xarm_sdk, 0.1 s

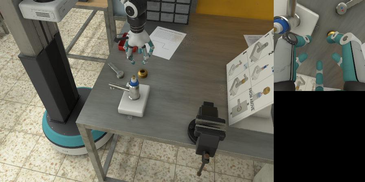R 584 -183 190, 3 2 -100, 46 89 3, 66, tips 0 -41 147, 39 -13 147, 24 33 146, -24 33 147, -39 -12 147. Base. Camera 787 -995 878, -17 65 -74, 97 24 -2
arm.set_servo_cartesian([584.4, -183.0, 190.1, 178.1, 1.2, 152.6])
arm.set_gripper_position(354)
arm.move_thumb(0.0, -41.0, 147.0)
arm.move_index(38.7, -12.7, 146.8)
arm.move_middle(24.1, 33.2, 146.3)
arm.move_ring(-23.8, 33.0, 146.6)
arm.move_little(-38.7, -12.3, 146.6)
base.move(0.0, 0.0, 0.0)

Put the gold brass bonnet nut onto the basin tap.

arm.set_servo_cartesian([583.2, -147.0, 165.3, 178.6, 0.7, 162.1])
arm.set_gripper_position(356)
arm.move_thumb(0.0, -41.1, 147.1)
arm.move_index(38.8, -12.7, 146.7)
arm.move_middle(24.0, 33.3, 147.1)
arm.move_ring(-23.9, 33.3, 146.6)
arm.move_little(-39.0, -12.5, 146.6)
